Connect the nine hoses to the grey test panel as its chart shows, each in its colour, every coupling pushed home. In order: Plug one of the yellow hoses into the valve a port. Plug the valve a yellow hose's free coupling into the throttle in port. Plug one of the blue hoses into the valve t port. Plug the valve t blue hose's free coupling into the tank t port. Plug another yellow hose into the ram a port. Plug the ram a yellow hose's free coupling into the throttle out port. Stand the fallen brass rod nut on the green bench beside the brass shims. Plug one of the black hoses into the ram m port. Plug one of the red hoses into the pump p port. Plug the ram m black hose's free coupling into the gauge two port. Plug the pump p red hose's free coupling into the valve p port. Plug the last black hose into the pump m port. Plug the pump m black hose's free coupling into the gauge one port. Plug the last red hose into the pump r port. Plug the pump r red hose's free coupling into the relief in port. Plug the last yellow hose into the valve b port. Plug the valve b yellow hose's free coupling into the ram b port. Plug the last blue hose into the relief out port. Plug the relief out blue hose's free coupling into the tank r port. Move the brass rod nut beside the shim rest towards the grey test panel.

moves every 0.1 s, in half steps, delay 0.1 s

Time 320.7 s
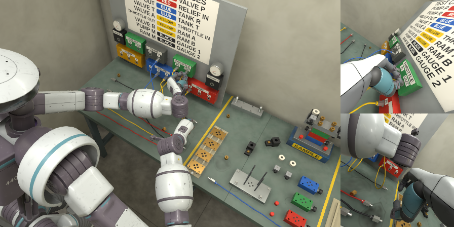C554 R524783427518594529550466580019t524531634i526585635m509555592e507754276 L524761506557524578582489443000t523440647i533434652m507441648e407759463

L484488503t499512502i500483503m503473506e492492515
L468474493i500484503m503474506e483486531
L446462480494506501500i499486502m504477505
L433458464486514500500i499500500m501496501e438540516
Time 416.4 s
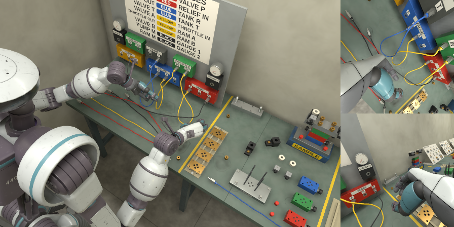C554 R533775437510567573599485500031t522533652i533585654m509585654e447805315 L482770476585539463518414452016t522467653i523416655m509445592e342777476

R510502515517520520500m500501500e514500512 L409480529500520498500e402474518
R508502513515516516500e502504522 L425484522500518498500e417476513
R506502509510512513500e497504521 L444488517500514498500
R503500508508508509500e504502510 L461492512498508498500
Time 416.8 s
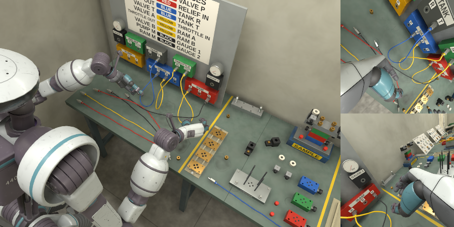C554 R535775440511560579599499487037t521529653i533587655m509587654e448806320 L465766481580538453511414450016t522467653i523416655m509445592e322772480

R503500504e506498501 L481496507
Re504500499 L494500501500502500500
hold
R500500500
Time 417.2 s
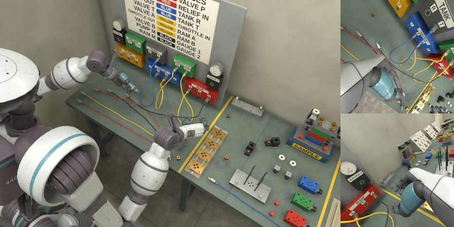C554 R535775441512558581599503483037t521529653i533587655m509587654e449806321 L460765482579536450508414450016t522467653i523416655m509445592e317770480

hold
hold
R500500502503504504500e502498502 L486496504498502500500
R501498506508508509500e507498505 L469490509498504500500
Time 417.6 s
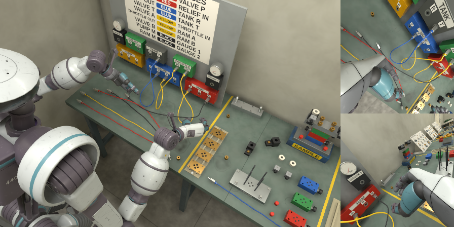C554 R535775441512558581598504483037t521529653i533587655m509587654e449806321 L460765482579536450508414450016t522467653i523416655m509445592e317770480

R502498510510510513500e509498507 L452486516500508500500
R504502512513512516500e503502518 L442488517500512500500
R508502515515516520500e509500519 L446486517500512498500
R509502519520518523500e510502525 L456492513498510498500
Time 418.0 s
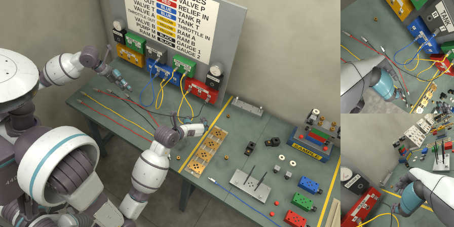C554 R536775443513552584596516476037t521529653i533586655m509587654e450806323 L449762485575536445505414450016t522467653i523416655m509445592e308766481

R511500518520518525500e516498522 L475494508
R511504518521518527500e512500522 L492498501500502500500
R511500518523518527500e519496519
R509504519521518527500e515498520 L502502500
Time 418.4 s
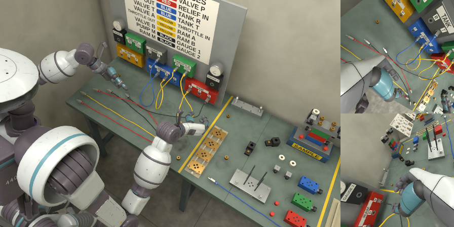C554 R538774447516543589588535468037t521529653i533586655m509587654e452805328 L444760486574535442503413450016t522467653i523416655m509445592e302764481

R509502519521516527500e521496515
R509502521523514527500e517496518
R509504519523514527500e522496511
R511502518521516527500e513498520
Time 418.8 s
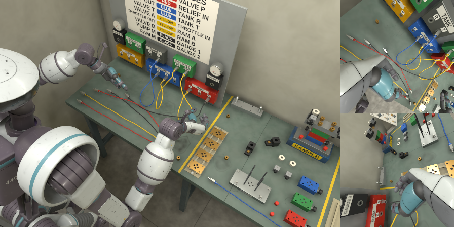C554 R541775452520530593572560466037t521529653i533586655m509587654e456805331 L444761486574535442503413450016t522467653i523416655m509445592e302764481

R511502518521516527500e504498528
R509500521523514527500e509496521
R507504521523514529500e512496514
R509502519523514529500e518496511
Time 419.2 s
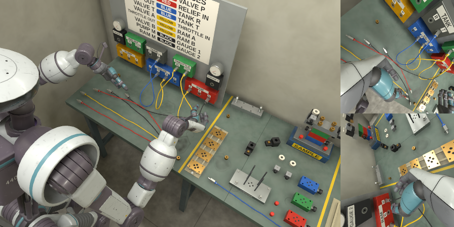C554 R543775456525519595554578470037t521529653i533586655m509587654e458804335 L444761486574535442503413450016t522467653i523416655m509445592e302764481

R509504521521516527500e504498524
R512510526518514525500e487502543
R517524544518512521500e481502556
R523542557513510516500e485502555
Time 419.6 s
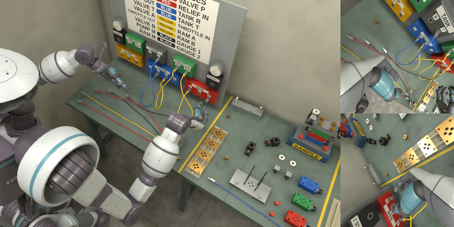C554 R546776462533510594534591478037t521529653i533586655m509587654e458804341 L444761486574536443503413450016t522467653i523416655m509445592e302764481

R526550559e493498546
R527548554502502502500e502494536
R521542545
R516532534
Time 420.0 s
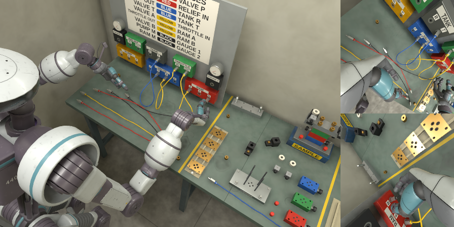C554 R551786474536508593528594481037t521529653i533586655m509587654e456804351 L444761486574536442503413450016t522467653i523416655m509445592e302764481

R507518519
R503506506
hold
hold
hold
